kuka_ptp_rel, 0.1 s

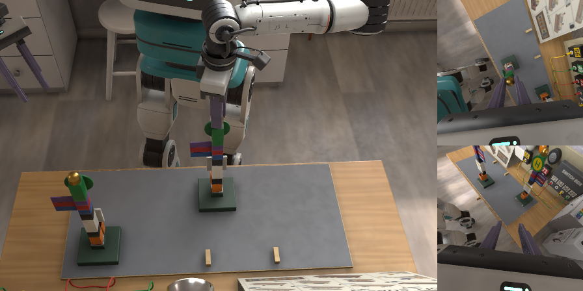R joints 90 89 -79 122 112 -68 -29, 406 -279 293, 28 50 -82, 87 -50 0, 48. L joints 117 43 -98 107 112 -95 154, 416 180 333, 0 0 -100, 100 1 0, 24. Torso joints 386. Base. Camera 1122 341 1148, -61 -14 -78, -23 97 1

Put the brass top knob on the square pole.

L: PTP_REL {A1 -0.07, A2 -0.09, A3 -0.01, A4 -0.27, A5 -0.06, A6 -0.03, A7 -0.17}
L: GRIP(15.5)
